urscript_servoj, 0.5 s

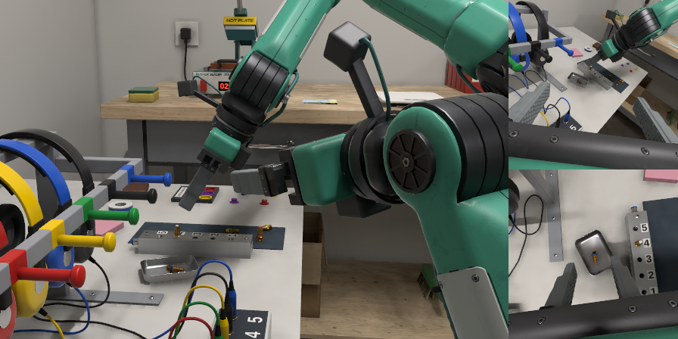R joints -47 131 32 125 -117 50 -93, 566 -303 134, 51 -6 -86, -10 -100 1, 45. L joints 26 18 -21 140 -122 74 5, 446 8 260, 38 -89 -26, -90 -42 14, 110. Torso joints 482. Camera 521 532 391, -6 -97 -25, -100 6 1
servoj([-0.8189, 2.2810, 0.5501, 2.1865, -2.0372, 0.8685, -1.6229]) # right
rq_move(151) # right
servoj([0.4517, 0.3062, -0.3740, 2.4470, -2.1235, 1.2916, 0.0914]) # left
rq_move(0) # left
set_torso([0.482])

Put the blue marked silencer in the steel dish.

halt
